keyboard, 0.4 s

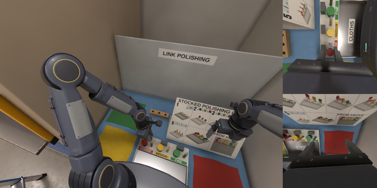R 378 538 224, 0 100 0, 98 0 -19, 103. L 49 642 271, 31 94 -13, -38 0 -92, 25. Base. Camera 786, 0 73 69, 100 0 0

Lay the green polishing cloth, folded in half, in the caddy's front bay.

R> a42 f4 w13 q6 x6 L> a21 r3 w27 k1 q15 j3 z6
